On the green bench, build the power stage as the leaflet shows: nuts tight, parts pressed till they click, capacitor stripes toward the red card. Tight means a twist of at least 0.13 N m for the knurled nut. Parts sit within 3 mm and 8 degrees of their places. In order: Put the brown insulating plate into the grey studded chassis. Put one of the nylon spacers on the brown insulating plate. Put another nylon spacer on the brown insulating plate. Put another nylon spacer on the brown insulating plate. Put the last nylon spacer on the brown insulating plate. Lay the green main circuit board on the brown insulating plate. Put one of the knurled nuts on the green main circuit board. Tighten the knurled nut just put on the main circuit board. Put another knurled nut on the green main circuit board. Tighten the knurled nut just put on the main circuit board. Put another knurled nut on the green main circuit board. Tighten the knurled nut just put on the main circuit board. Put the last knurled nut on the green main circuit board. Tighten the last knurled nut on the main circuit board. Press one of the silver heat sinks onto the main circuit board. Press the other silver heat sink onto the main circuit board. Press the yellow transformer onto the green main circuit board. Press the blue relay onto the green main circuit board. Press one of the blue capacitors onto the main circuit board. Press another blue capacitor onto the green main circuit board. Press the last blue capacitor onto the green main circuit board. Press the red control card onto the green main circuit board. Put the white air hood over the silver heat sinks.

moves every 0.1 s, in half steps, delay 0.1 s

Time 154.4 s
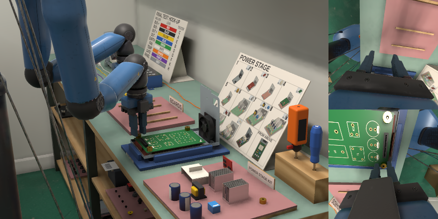C519 R474664650500600500425500433023e444610576 L463647695500600500593500536050e395611659

R500500500500384500500
R498500499500384500500
R498500499500386500500
R500500500500386500500
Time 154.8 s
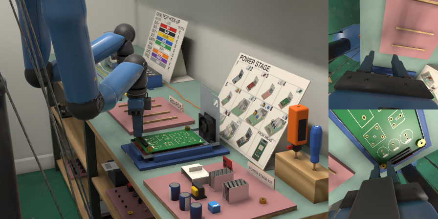C519 R474664650500600500516500401023e444610576 L463647695500600500593500536050e395611659

R500498500500384500500
R500498500500384500500
R500500500500384500500
R500500500500384500500
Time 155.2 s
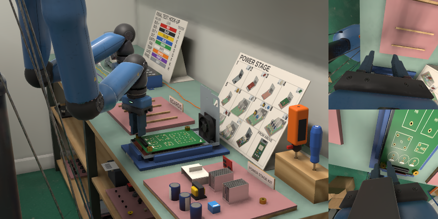C519 R474663650500600500581500441023e444610576 L463647695500600500593500536050e395611659

R500500500498384499500
R500500500498384499500
R500500500500384500500
R500500500500384500500
